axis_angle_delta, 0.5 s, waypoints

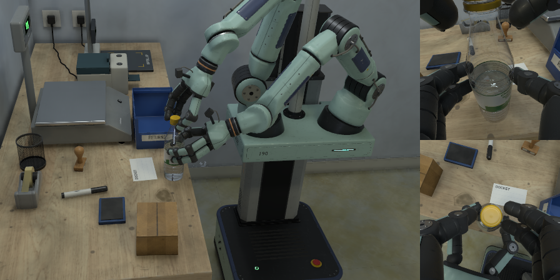R 349 -520 205, 10 -45 -88, -98 -22 0, 38, tips 0 -31 176, 15 30 178, -15 30 178. L 351 -523 107, -4 -92 -39, -100 6 -3, 52, tips 0 40 176, 15 -34 178, -15 -35 178. Camera 1678 -685 965, -84 17 -52, 16 98 6

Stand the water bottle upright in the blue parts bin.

right position: 0.0 0.1 0.0; gripper: 2.4; thumb: 0.0 0.7 0.0; index: 0.0 -0.8 0.0; middle: 0.0 -0.8 0.0
left position: 0.0 0.0 0.1; rotation: -0.56 -0.77 -0.29 0.3; gripper: 3.8; thumb: 0.0 -2.1 -0.5; index: 0.0 1.6 -0.4; middle: 0.0 1.6 -0.3
